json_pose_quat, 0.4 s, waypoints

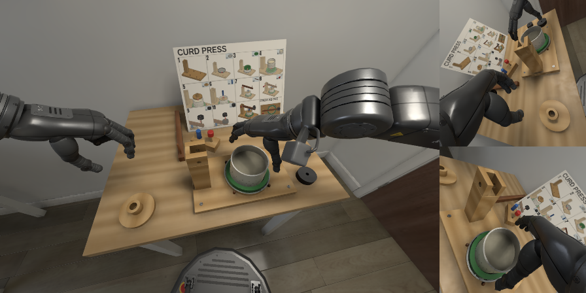R 402 -60 123, 3 3 -100, 64 77 4, 96, tips 15 -22 118, 21 115 119, 4 115 120, -13 115 117, -28 110 99. L 324 249 180, 0 0 -100, -68 74 0, 47, tips 16 -18 124, 23 -80 125, 6 -79 125, -10 -40 66, -22 -39 59. Base. Head 4 40. Camera 163 7 431, 64 5 -77, 7 -100 -1
{"right": {"position": [0.402, -0.060, 0.123], "rotation": [0.008, 0.341, 0.940, 0.020], "gripper": 0.096, "thumb": [0.015, -0.022, 0.118], "index": [0.021, 0.115, 0.119], "middle": [0.004, 0.115, 0.120], "ring": [-0.013, 0.115, 0.117], "little": [-0.028, 0.110, 0.099]}, "left": {"position": [0.324, 0.249, 0.180], "rotation": [0.000, 0.363, -0.932, 0.001], "gripper": 0.047, "thumb": [0.016, -0.018, 0.124], "index": [0.023, -0.080, 0.125], "middle": [0.006, -0.079, 0.125], "ring": [-0.010, -0.040, 0.066], "little": [-0.022, -0.039, 0.059]}, "base": [0.000, 0.000, 0.000], "head": [0.070, 0.699]}

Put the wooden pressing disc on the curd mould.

{"right": {"position": [0.441, -0.166, 0.196], "rotation": [0.003, 0.470, 0.882, 0.015], "thumb": [0.016, -0.022, 0.118], "middle": [0.004, 0.116, 0.120], "ring": [-0.013, 0.116, 0.117], "little": [-0.029, 0.113, 0.096]}, "left": {"position": [0.303, 0.249, 0.134], "rotation": [0.002, 0.148, -0.989, 0.001], "gripper": 0.050, "thumb": [0.015, -0.014, 0.124], "little": [-0.021, -0.039, 0.059]}}
